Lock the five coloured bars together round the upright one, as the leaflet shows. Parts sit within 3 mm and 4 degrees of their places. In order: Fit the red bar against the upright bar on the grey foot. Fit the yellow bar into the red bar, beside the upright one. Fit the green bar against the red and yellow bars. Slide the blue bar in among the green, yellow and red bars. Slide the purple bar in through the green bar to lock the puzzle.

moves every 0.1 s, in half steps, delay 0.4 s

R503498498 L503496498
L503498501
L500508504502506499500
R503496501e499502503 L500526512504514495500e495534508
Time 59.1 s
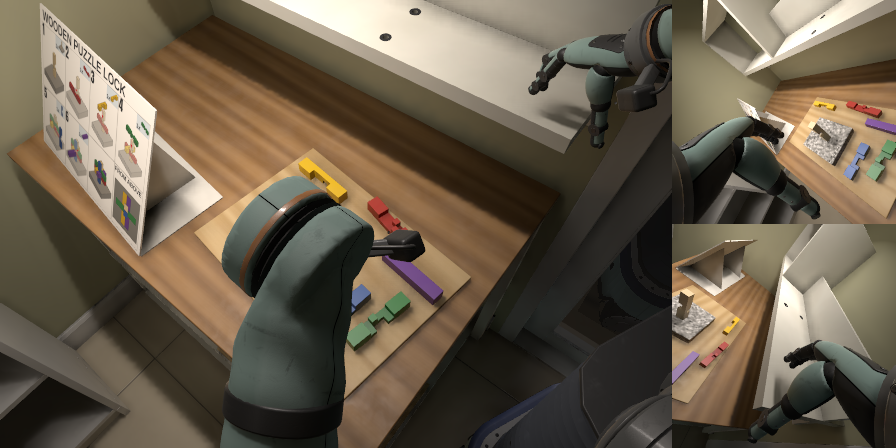C557 R558603353500600500455500589081t513490603i518589604m503590605e636539361 L482607309500600500545500411081t513510603i518411604m503411605e489600224

L503544524508522493500e494554518
L510560543509532492500e492570529
L522570564512542493500e490580546
L544572584517552494500e492590563
L567570600521558496500e494588579
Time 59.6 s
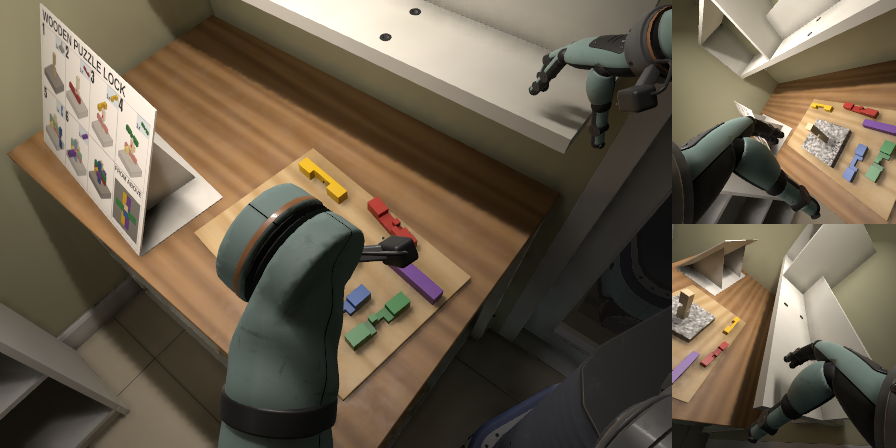C557 R558603353500600500455500589081t513490603i518589604m503590605e635539361 L482610310502600501540500408081t513510603i518411604m503411605e489603224

L587562609523560500500e498578590
L602546607525560503500e502566597
L606530595525554506500e507552592
L597520575522544505500e508536579
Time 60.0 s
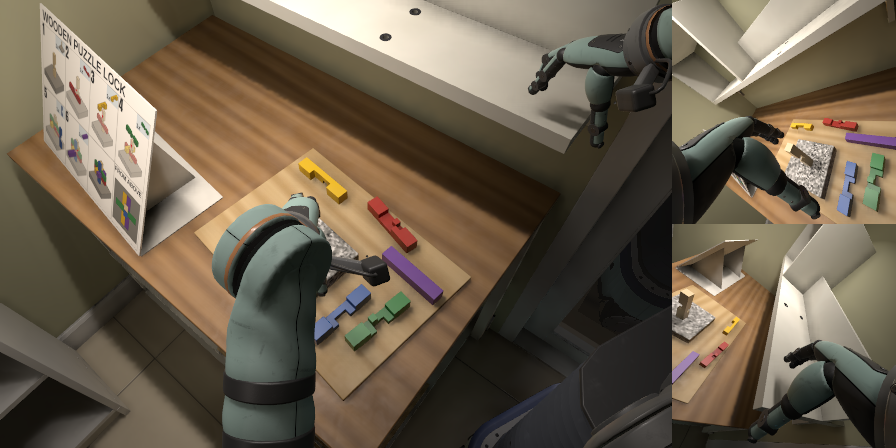C557 R558603353500600500455500589081t513490603i518589604m503590605e635539361 L487626324509599508510508401081t513510603i518411604m503410605e487620234

L575510550516532504500e509524558
L544502527510520501500e506514534
L517498509
hold
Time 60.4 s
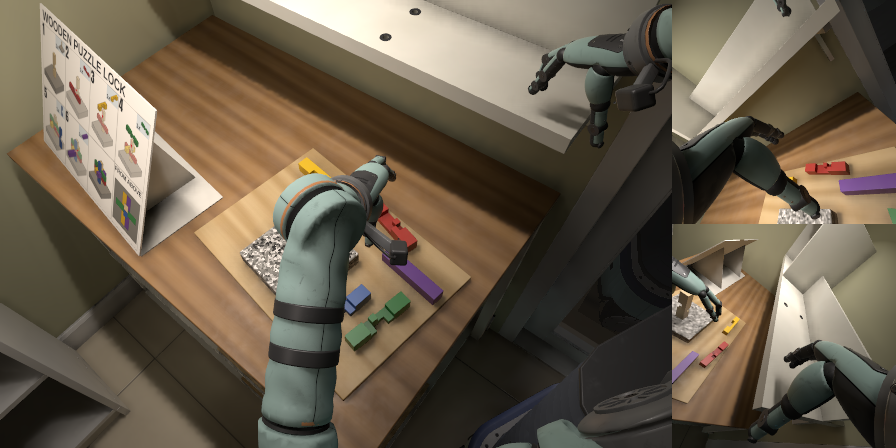C557 R558603353500600500455500589081t513490603i518589604m503590605e636539361 L508638348513597520466523409081t513510603i518411604m503410605e487634254

hold
hold
L503496498501500502500
Lm500501500
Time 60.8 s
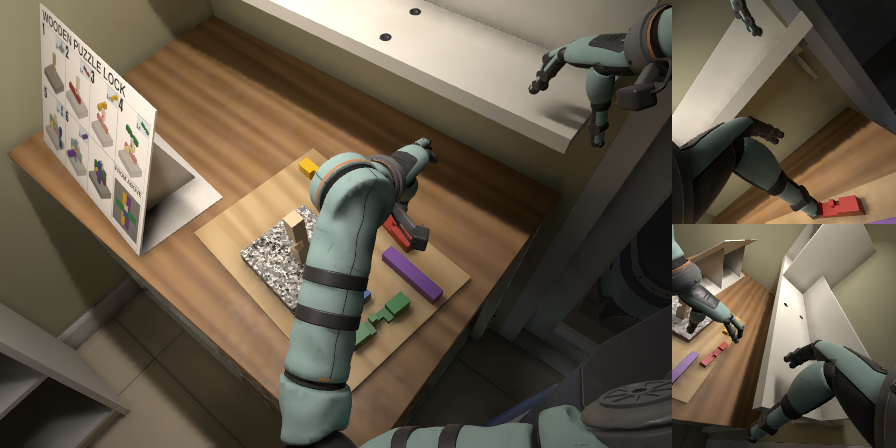C557 R558603353500600500455500589081t513490603i518589604m503590605e635539361 L518639356515596525451529418081t513510603i518411604m503410605e488636263

L514502501503502498500t500494501i500506501m500506500
L534512503508506493500t500489501i500511501m500512500
L551522504513510490500t500489501i500512501m500512500
L567528506519514489500t500488500i500511500m500512500
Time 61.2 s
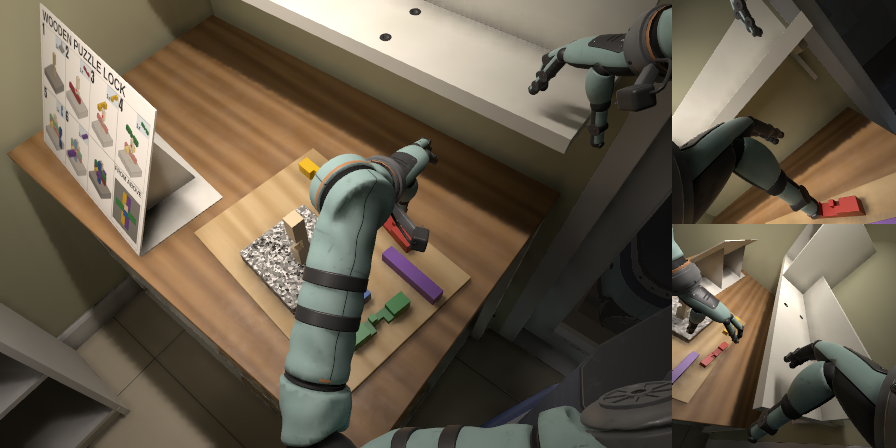C557 R558603353500600500455500589081t513490603i518589604m503590605e635539361 L518639356515596525451530418081t513510603i518411604m503410605e488637262

L574530507521516488500t500489500i500510500m500511500
L574532507519516486500i500505500m500503500e560570506
L566528505518514487500t500498500i500501500m500501500e559560504
L554522505513512490500t500498500i500501500m500501500e547544504
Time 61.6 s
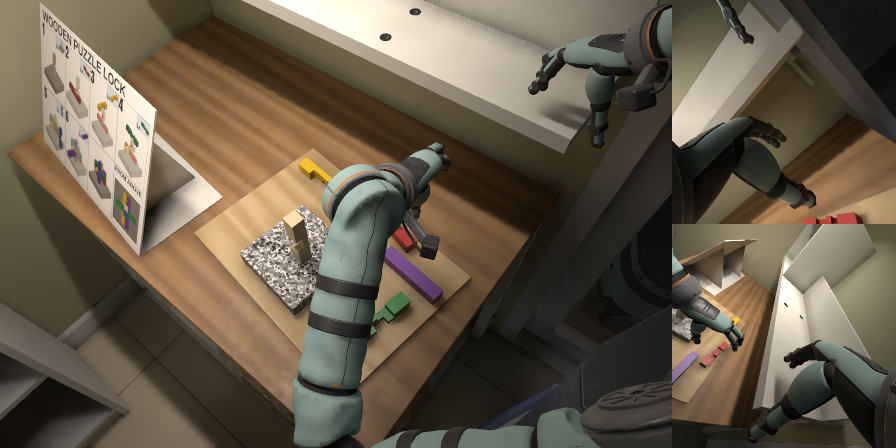C557 R558603353500600500455500589081t513490603i518589604m503590605e635539361 L525643356521593530449536422067t513501605i518421606m503421605e491643262

L534512503509508495500t500487499i500509499m500506499e528526504
L514504501t500498500i500502500m500503500
Lt500493500i500505500m500503500
Lt500505500i500497500m500499500
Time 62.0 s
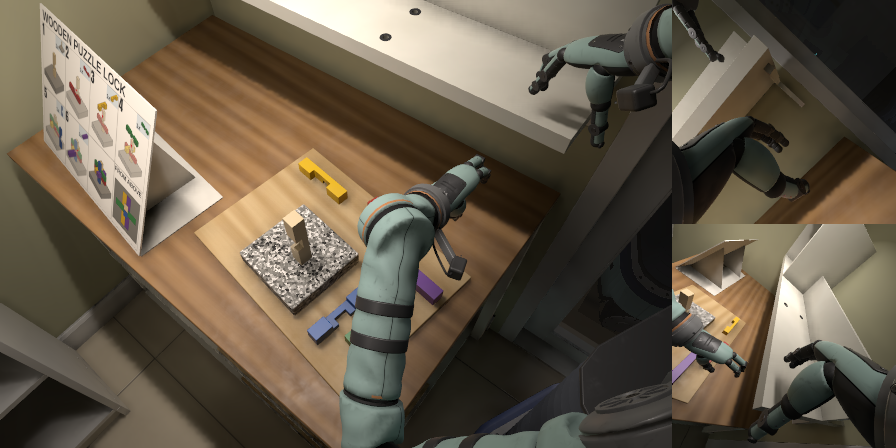C557 R558603353500600500455500589081t513490603i518589604m503590605e635539361 L540650358534585540445552435050t513491605i518429606m504428605e503657263

hold
L502496499m500499500
hold
L503494498
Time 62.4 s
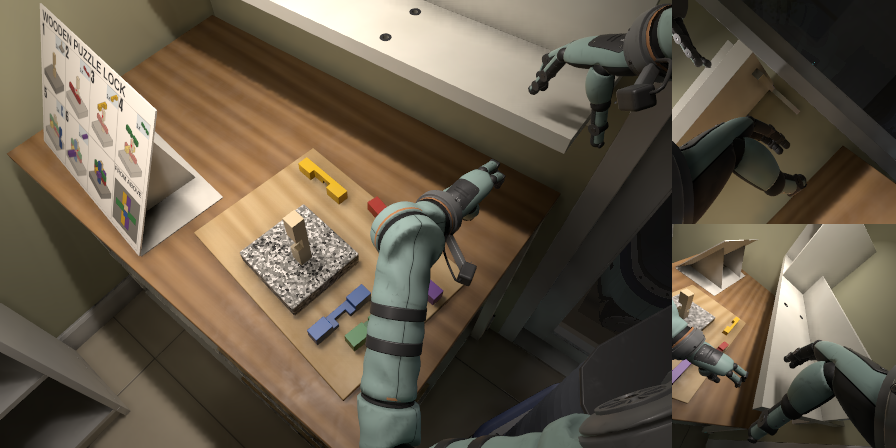C557 R558603353500600500455500589081t513490603i518589604m503590605e635539361 L545652359537583542444556439040t513486605i518433605m504432605e507661263

hold
hold
hold
B499502499
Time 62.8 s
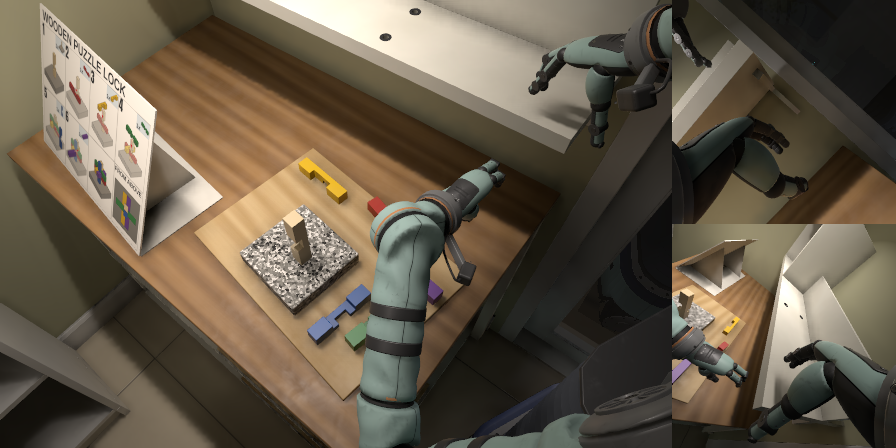C557 R558603353500600500455500589081t513490603i518589604m503590605e635539361 L545652359537583542444556439045t513489604i518432605m504431605e507660263

B496507495
B493514490
B489520486
B485527481
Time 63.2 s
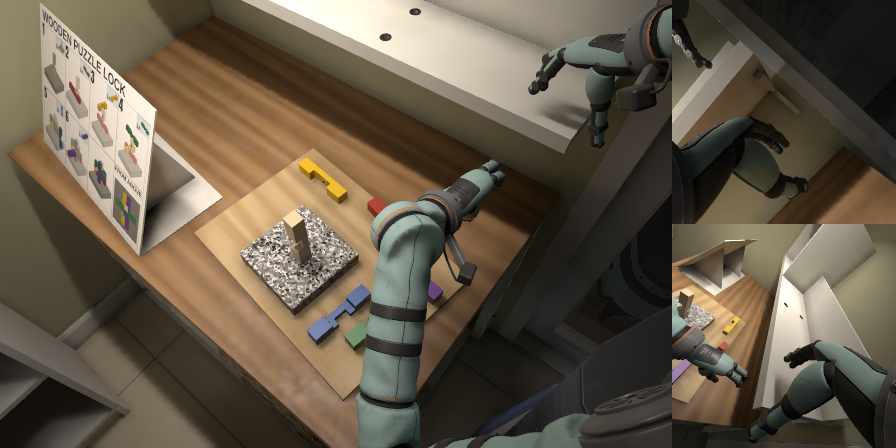C557 R558603353500600500455500589081t513490603i518589604m503590605e635539361 L545651359537583542444556439046t513490604i518432605m504431605e507660263

B483533477
B480539473
B477544470
B475549466
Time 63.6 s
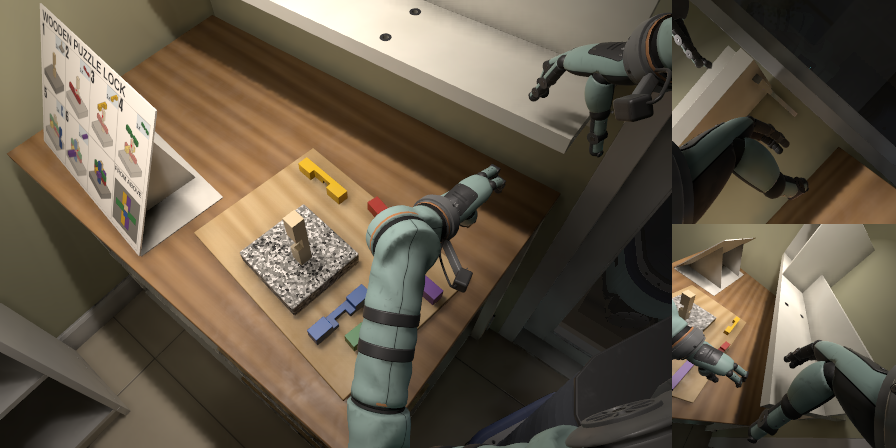C557 R557603349500600499458500591081t513490603i518589604m503590605e634539355 L544651355538583541442556441046t513490604i518432605m504431605e503660261

B473553463
B472556461
B471559460
B470561459
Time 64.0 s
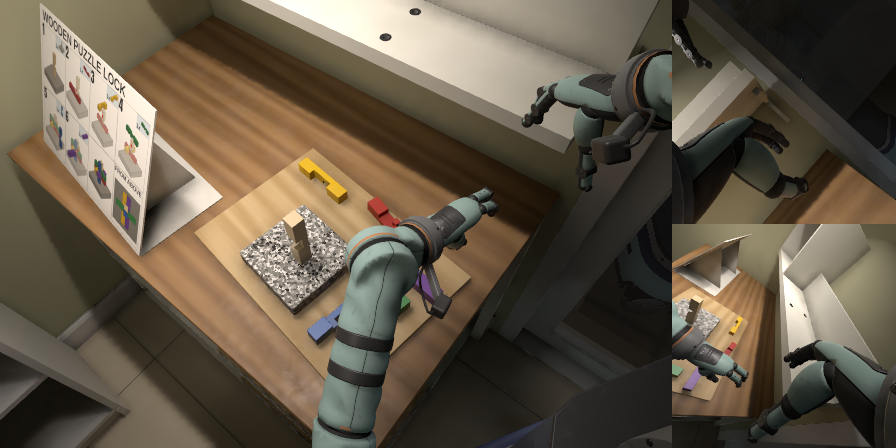C557 R551603337500600499466500594081t513490603i518589604m503590605e630539338 L539651345542583537437556446046t513490604i518432605m504431605e491660255

B469562458
B469562457
B469561458
B470560458
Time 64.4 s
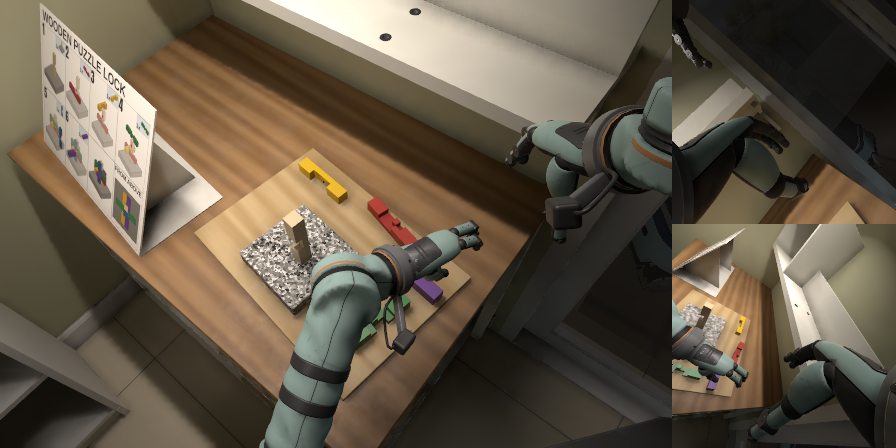C557 R542603322500600500478500598081t513490603i518589604m503590605e620539314 L531651331546583532431556454046t513490604i518432605m504431605e473660249

B471558460
B472555462
B473552464
B476548467
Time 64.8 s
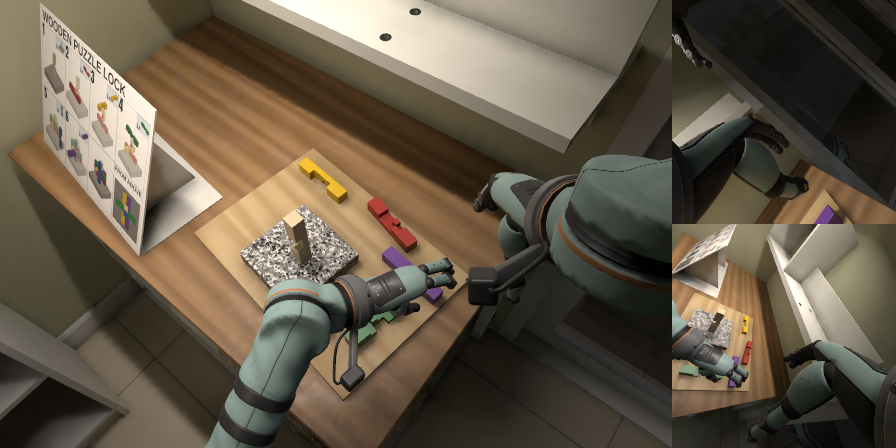C557 R530603307500600500491500600081t513490603i518589604m503590605e607539289 L520651318550583525426556464046t513490604i518432605m504431605e452660244

B478543471
B481538474
B484532478
B487525482
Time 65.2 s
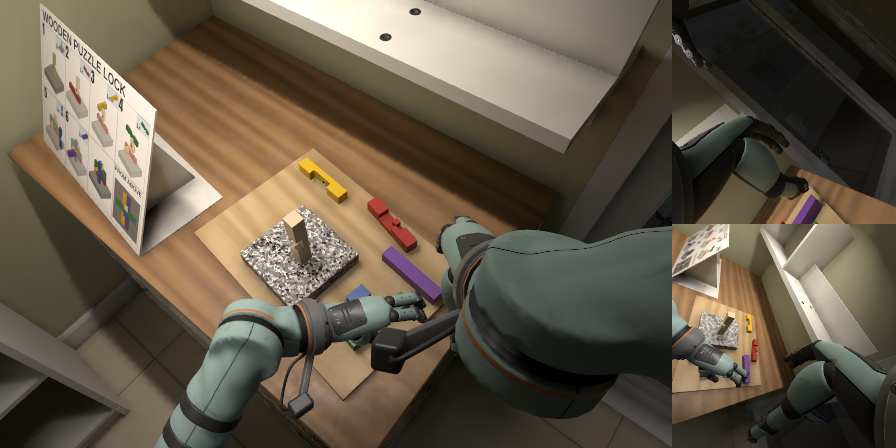C557 R518603296500600500503500600081t513490603i518589604m503590605e592539268 L509651307553583519422556473046t513490604i518432605m504431605e433660242

B490518487
B493512492
B497506496
B500505495
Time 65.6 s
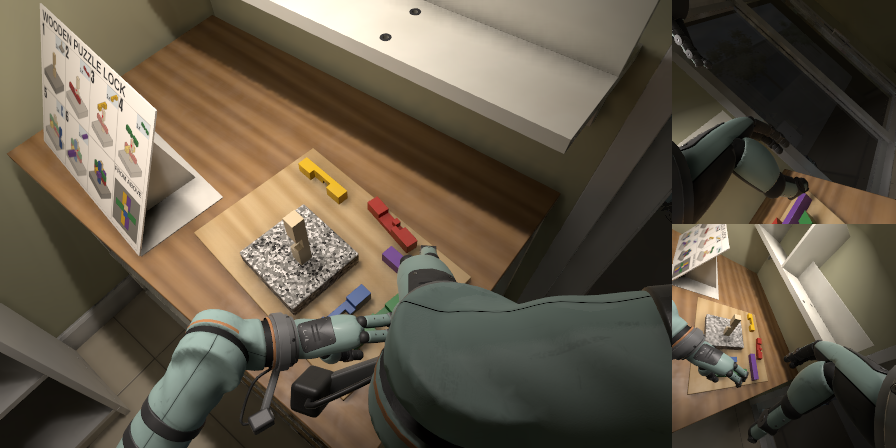C557 R509603289500600500511500599081t513490603i518589604m503590605e580539255 L501651301554583515420556479046t513490604i518432605m504431605e419660242

B500512489
B500522480
B501533470
B501542462
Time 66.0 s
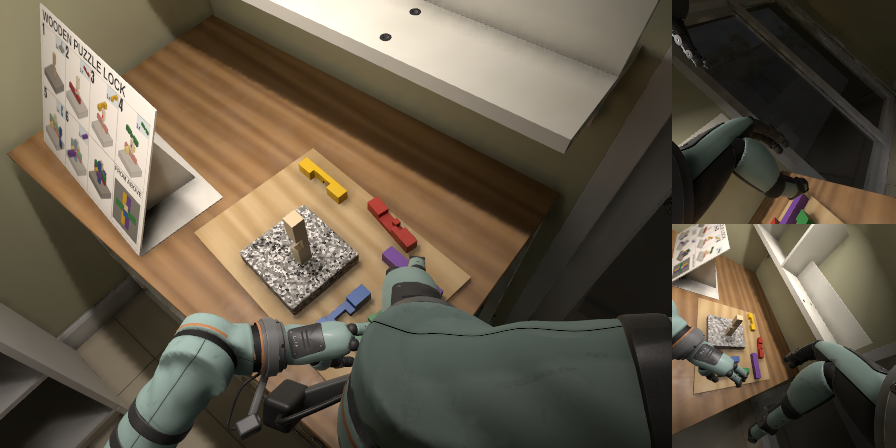C557 R507603287500600500513500599081t513490603i518589604m503590605e576539251 L499651300554583514420556481046t513490604i518432605m504431605e415660242

B502550455
B502556449
B503560445
B503563442
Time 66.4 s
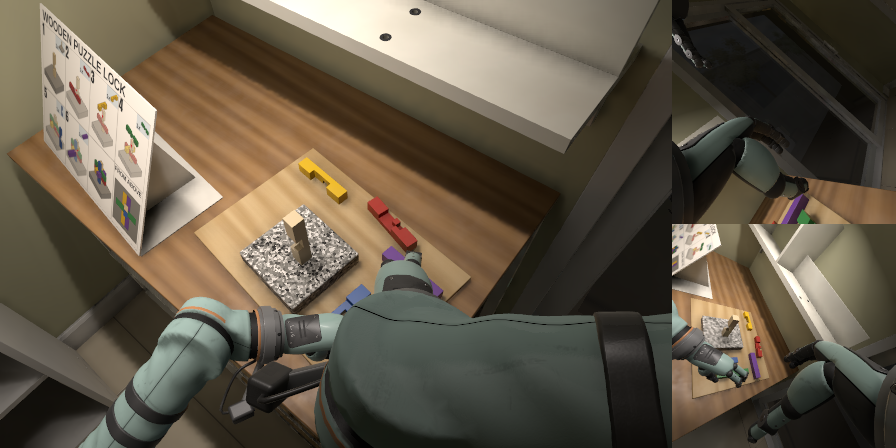C557 R504602289499600500520500598081t513490603i518589604m503590605e570539248 L497651302555583510418556487046t513490604i518432605m504431605e409660249

B503566441
B503566441
B503563442
B503559445
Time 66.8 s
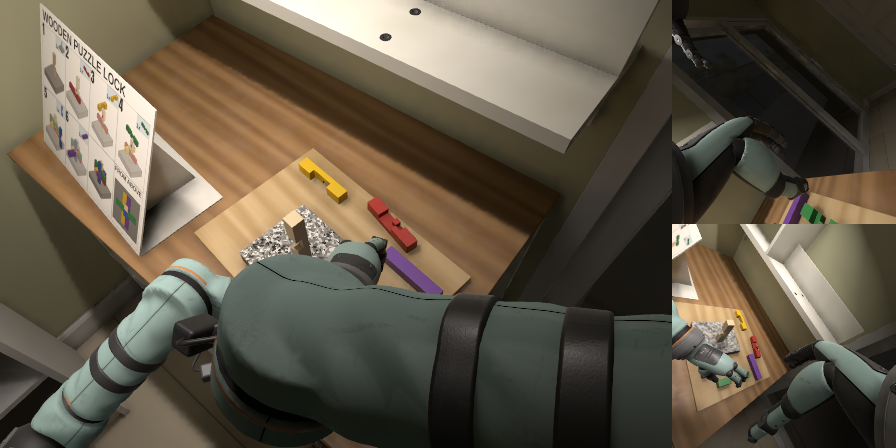C557 R495603294500600500536500593081t513490603i518589604m503590605e555539243 L490651308556583501417556500046t513490604i518432605m504431605e396660269

B503555450
B502549456
B501540464
B501531472
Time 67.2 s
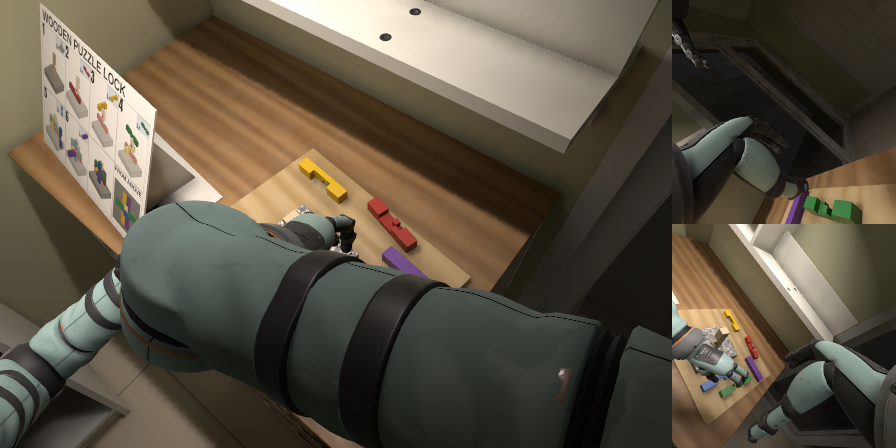C557 R486603302500600500552500585081t513490603i518589604m503590605e536539240 L484651316556583490419556515046t513490604i518432605m504431605e385660295

R503496492 B501522480
B500511490
L503496495
hold
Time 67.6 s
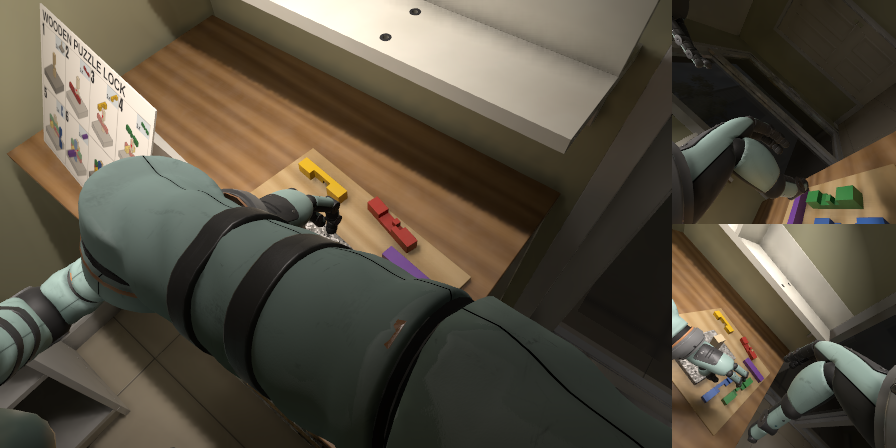C557 R481603308500600500563500578081t513490603i518589604m503590605e522539240 L481651323554583483421556525046t513490604i518432605m504431605e380660316

hold
hold
hold
hold
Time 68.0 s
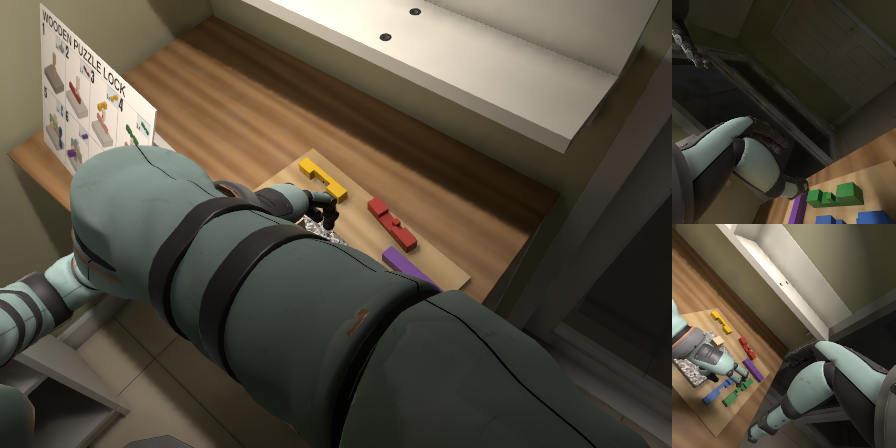C557 R481603309500600500565500576081t513490603i518589604m503590605e519539240 L481651323553583482422556528046t513490604i518432605m504431605e379660322

R493504493499500506500
R482512488497500519500e513512506
R468518487492502531500e519518507 L501496496
R453522483488504544500e528528512
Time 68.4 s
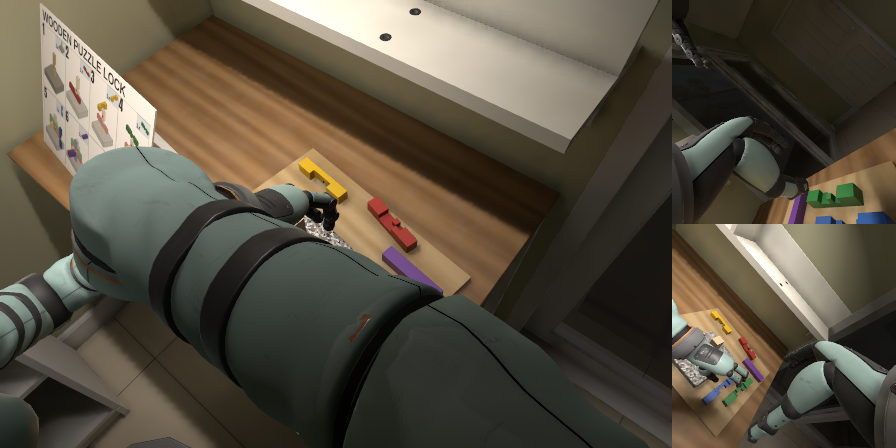C557 R481603309500600500565500576081t513490603i518589604m503590605e518539241 L481651324553583482422556528046t513490604i518432605m504431605e378660321

R438522479486504557500e536536513
R424514475482508569500e542544512
R415500470478514582500e546554513
R411478469473522593500e554564510
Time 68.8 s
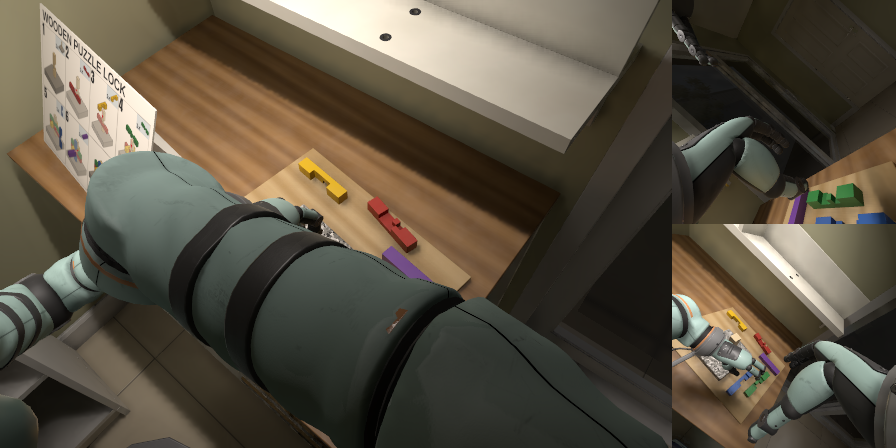C557 R474606307482598495564515575081t513490603i518589604m503590605e520541242 L481651323553583482422556528046t513490604i518432605m504431605e378660321

R415450474466528602500e558572508
R429422484460536611500e563582501
R454396501451544618500e560590497
R491380520441550622500e559598491
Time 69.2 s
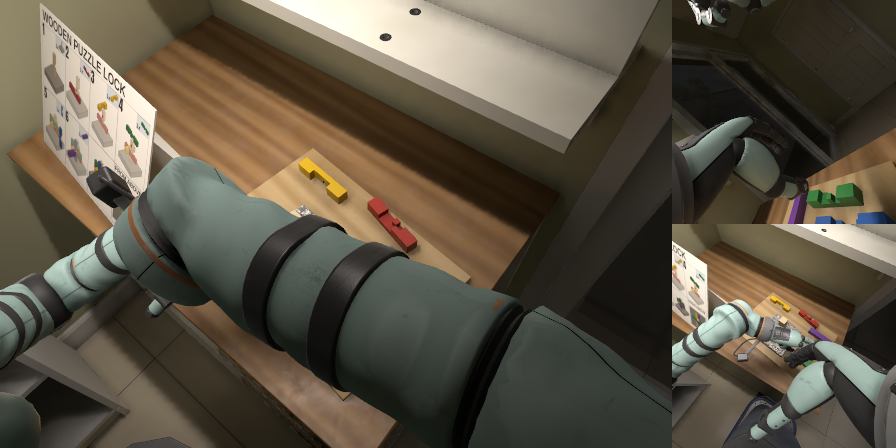C557 R455608301432572486549559564081t513490603i518589604m503590605e529550245 L481651323553583482422556528046t513490604i518432605m504431605e378660321

R536374539433552623500e556604484
R583386557425556626500e555612474
R626414571420556627500e546610467
R661454576413554624500
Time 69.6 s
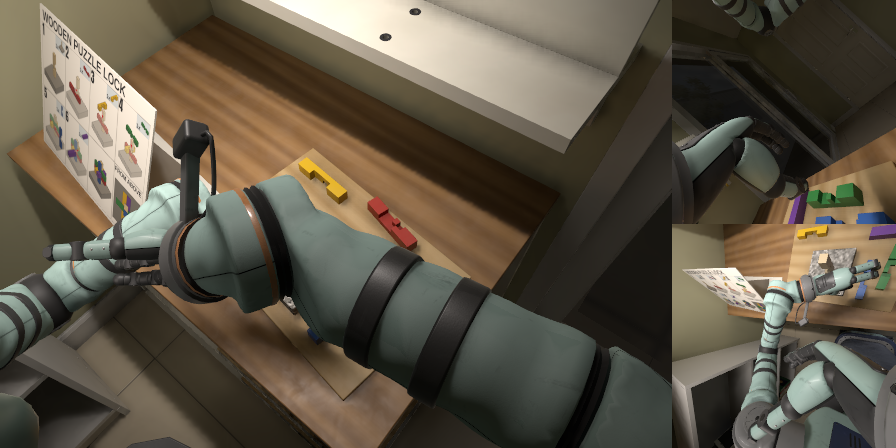C557 R441586301400493503494596529081t513490603i518589604m503590605e541566245 L481651323553583482422556528046t513490604i518432605m504431605e378660321

R682500570408552621500
R686548556408550617500
R679590534409546612500e518600441
R661622509410542606500e511596438
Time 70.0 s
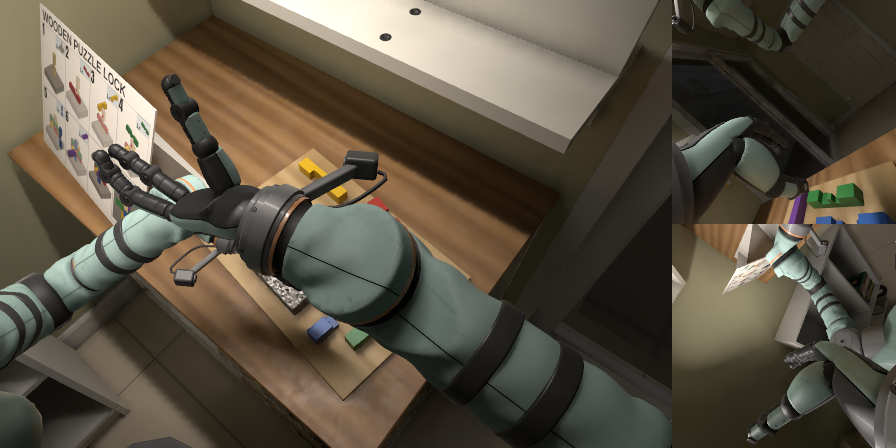C557 R464563317453437562419559498081t513490603i518589604m503590605e552586239 L481651323553583482422556528046t513490604i518432605m504431605e378660321

R635642482413538600500e505584435
R605646458418534591500e501572435
R578640440423528582500e497560436
R552630430430524573500e493550440
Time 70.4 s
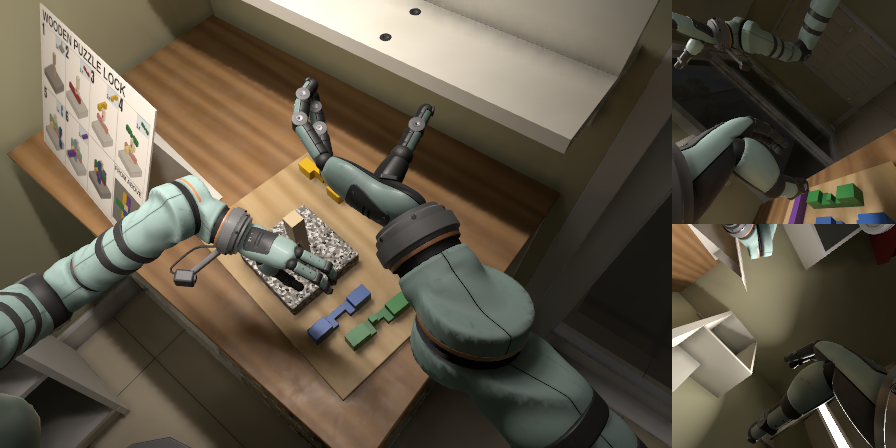C557 R506579329522489597404479519081t513490603i518589604m503590605e558607227 L481651323553583482422556528046t513490604i518432605m504431605e378660321

R531612425436520562500e492540445
R517594423443516553500e491532451
R508574428452512543500e492524459
R501558437461510534500e493518467
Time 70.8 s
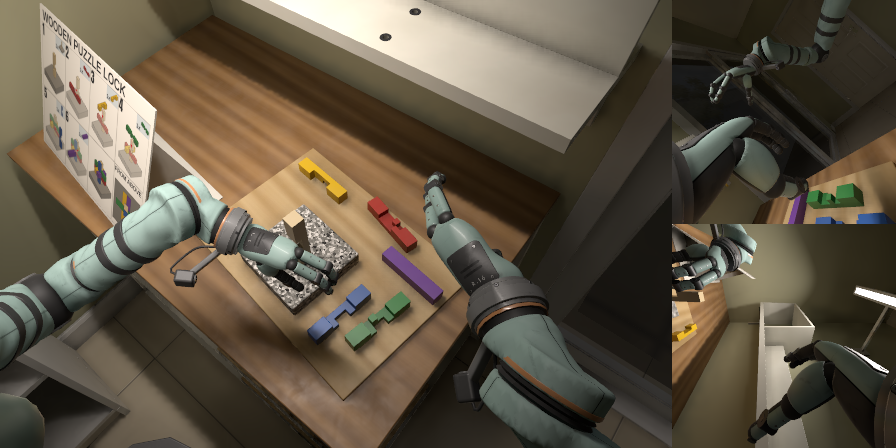C557 R527613318525562574440450562081t513490603i518589604m503590605e558623212 L481651323553583482422556528046t513490604i518432605m504431605e378660321

R496540448470508527500e494514475
R496524462478504517500e495508482
R497512478487502510500e497504492
R499504490
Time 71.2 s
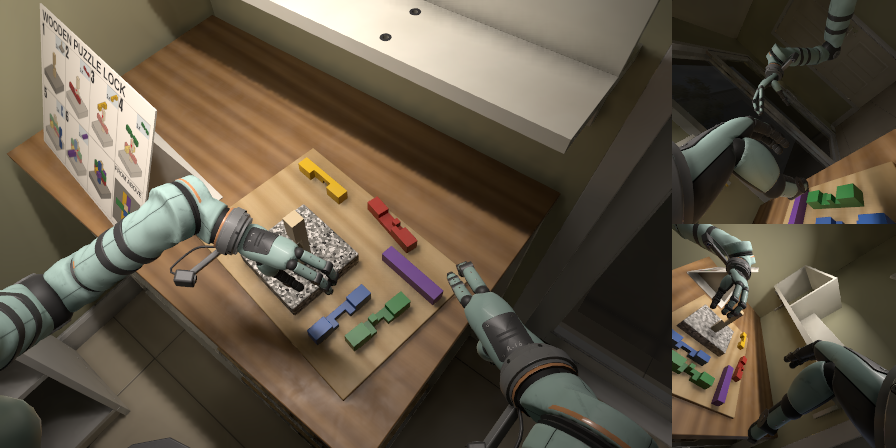C557 R530634301502591542466461586081t513490603i518589604m503590605e557631200 L481651323553583482422556528046t513490604i518432605m504431605e378660321

R500500498498500500500
R498496500
hold
L500498500
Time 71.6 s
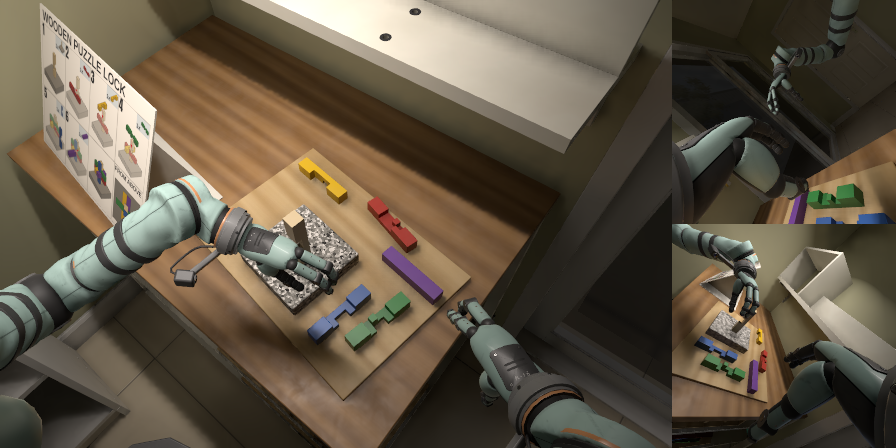C557 R529639294492595529473470591081t513490603i518589604m503590605e555633196 L481651323553583482422556528046t513490604i518432605m504431605e378660321

L516502516497492505500
L535508535494484511500
L551514555490476518500
L559516570489470520500e561484529
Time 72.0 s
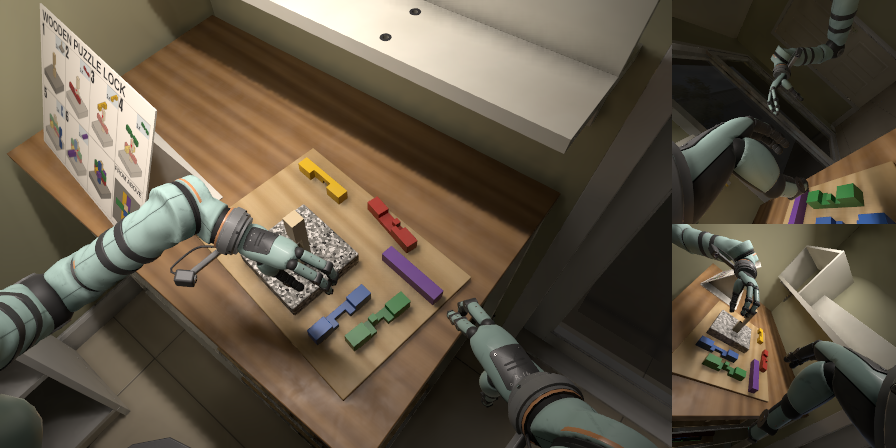C557 R530639294492596528472470591081t513490603i518589604m503590605e556633196 L481651323553583482422556528046t513490604i518432605m504431605e378660321

L558520578487468522500e567484527
L550522582487466522500e562480525
L541526587487464522500e556476524
L531530590487464524500e554472522
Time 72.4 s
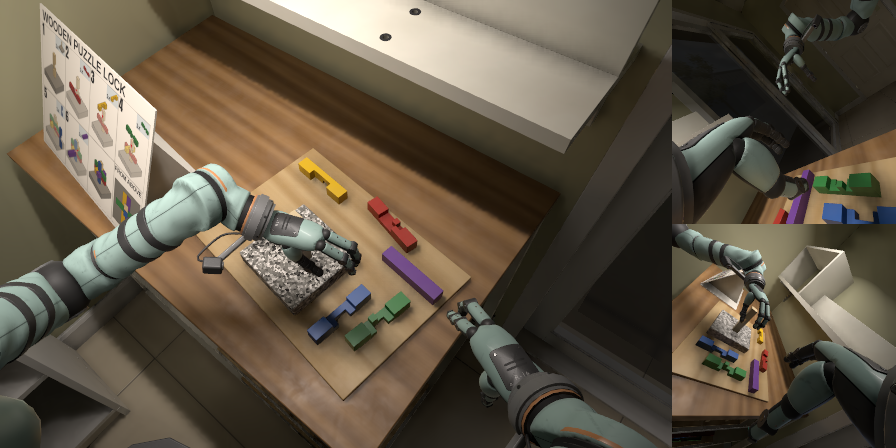C557 R530639294492596528472470591081t513490603i518589604m503590605e556633196 L490654333547587484414549513046t513490604i518432605m504431605e385658326

L519536590488462526500
L509540590486460526500
L505540590486460526500
L505538588488462526500
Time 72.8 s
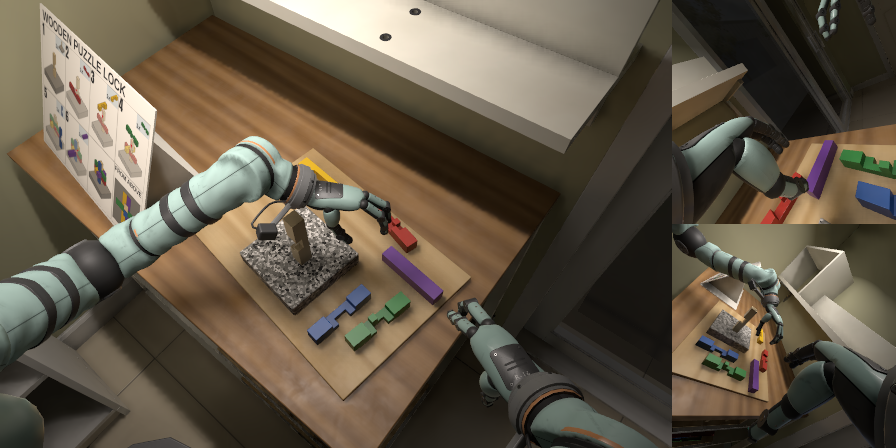C557 R530639294492596528472470591081t513490603i518589604m503590605e556633196 L501661352535592484407533485046t513490604i518432605m504431605e398654331

L504528570489470520500
L503518550492478515500
L502510526497486508500
L499502506
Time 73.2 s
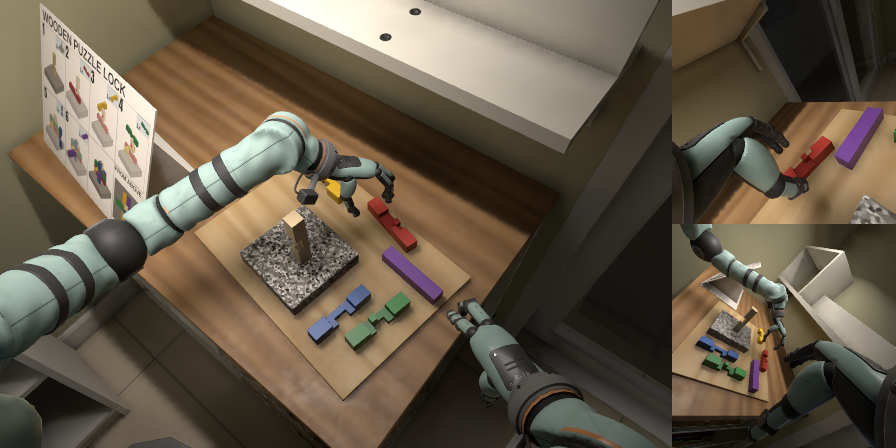C557 R529639294492596528472470591081t513490603i518589604m503590605e555633196 L503670372521596481411511456046t513490604i518432605m504431605e408647336

hold
hold
hold
L499516496
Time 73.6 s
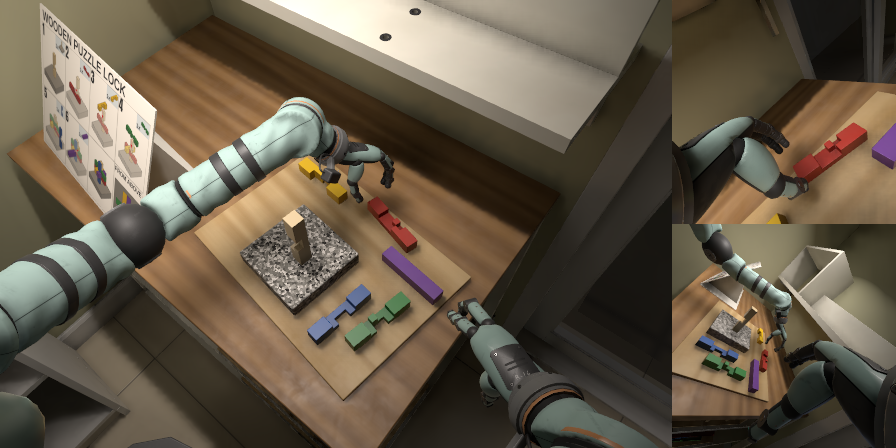C557 R530639294492596528472470591081t513490603i518589604m503590605e555633196 L504675382515596478417500444046t513490604i518432605m504431605e417641338

L501534494t500497500i500503500m500503500
L503534493t500495500i500505500m500505500
L501530494i500505500
L501526492i500502500m500501500
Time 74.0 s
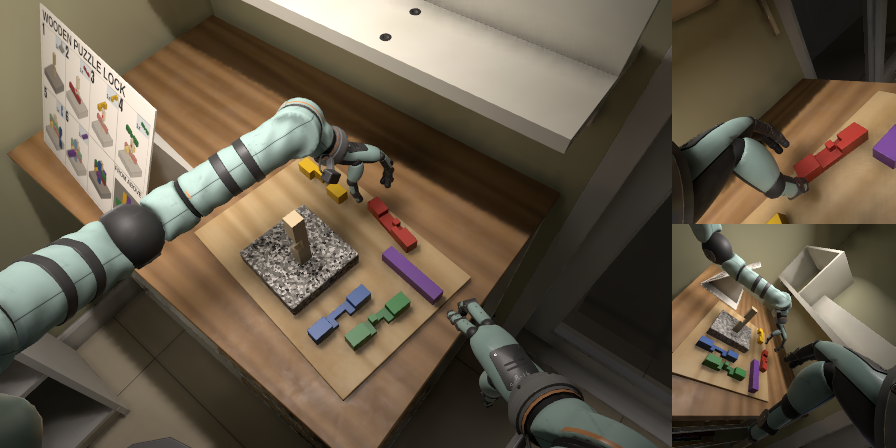C557 R530639294492596528472470591081t513490603i518589604m503590605e555633196 L504675382515597479417500444046t513490604i518432605m504431605e417641338

L501520494t500492499i500505500m500502500
L499508496t500499500i500501500m500501500
Lt500494499i500505499m500503499
Lt500503500i500498500m500501500
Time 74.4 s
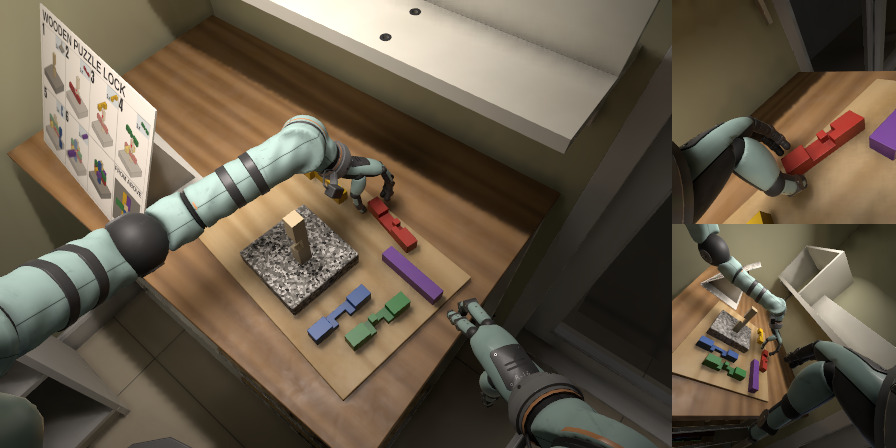C557 R530639294492596528472470591081t513490603i518589604m503590605e555633196 L504683381515597478417500444037t513486604i518436605m504436605e418643336

Lt500499500i500502500m500502500
Lt500497501i500503501m500504501
Lt500497500
Lt500496500i500505500m500505500
Lt500496500i500506500m500505500
